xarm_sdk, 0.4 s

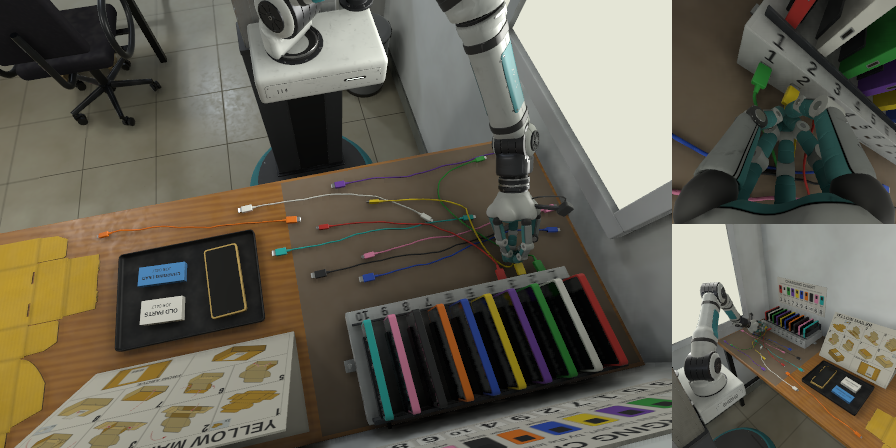R 655 387 851, 78 -6 -63, -24 -95 -21, 0, tips 0 -10 148, 17 -7 144, 6 1 147, -1 8 150, -7 -1 151. Base. Camera 808 -36 1599, -38 6 -92, 20 98 -2
arm.set_servo_cartesian([655.4, 387.4, 850.8, -161.5, -48.8, -28.3])
arm.set_gripper_position(2)
arm.move_thumb(0.0, -10.1, 147.9)
arm.move_index(16.6, -6.7, 144.4)
arm.move_middle(6.2, 0.7, 147.4)
arm.move_ring(-1.3, 8.2, 150.4)
arm.move_little(-7.0, -1.4, 150.5)
base.move(0.0, 0.0, 0.0)

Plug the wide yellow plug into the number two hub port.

arm.set_servo_cartesian([665.0, 386.8, 851.9, -161.3, -48.9, -28.7])
arm.set_gripper_position(0)
arm.move_thumb(0.0, -0.9, 142.8)
arm.move_index(14.5, -4.7, 143.4)
arm.move_middle(-2.5, -3.3, 142.8)
arm.move_ring(3.7, -5.8, 143.6)
arm.move_little(7.0, 2.5, 143.6)
base.move(0.0, 0.1, 0.0)
